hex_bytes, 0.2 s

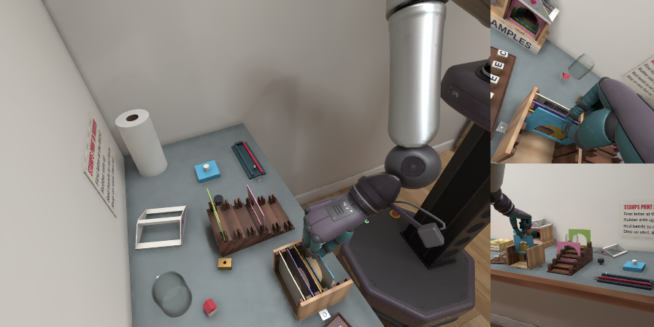R 111 489 254, -14 99 -2, -96 -14 -23, 0, tips 16 39 124, 17 51 125, 6 45 63, -10 43 56, -22 42 51. Base. Camera 628, -5 68 73, 100 7 0

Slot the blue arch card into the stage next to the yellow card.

8037D390C7DF805800FFF800800800800800800800800800800800800800800800800800800
